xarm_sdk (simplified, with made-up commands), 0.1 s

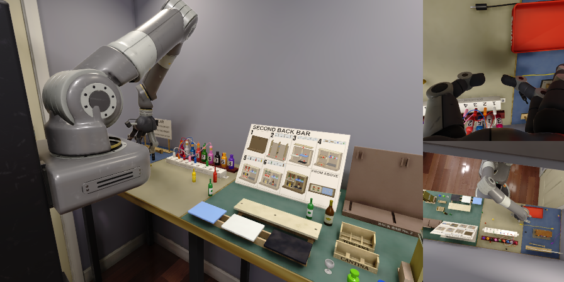R 424 390 971, -7 4 -100, -1 100 5, 31, tips 0 -29 158, 30 125 157, 0 26 160, -30 124 157. Base. Camera -106 -501 1275, 73 64 -25, 66 -75 1
arm.set_servo_cartesian([424.2, 390.2, 971.3, 177.4, -4.1, -179.4])
arm.set_gripper_position(172)
arm.move_thumb(0.0, -28.6, 157.6)
arm.move_index(30.3, 125.0, 156.7)
arm.move_middle(0.0, 25.6, 160.2)
arm.move_ring(-30.3, 124.3, 156.9)
base.move(0.0, 0.0, 0.0)

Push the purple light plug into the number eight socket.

arm.set_servo_cartesian([412.9, 423.6, 971.8, 176.6, -7.5, -187.9])
arm.set_gripper_position(174)
arm.move_thumb(0.0, -28.9, 158.0)
arm.move_index(30.3, 125.4, 156.5)
arm.move_middle(0.0, 25.8, 160.2)
arm.move_ring(-30.3, 124.3, 156.8)
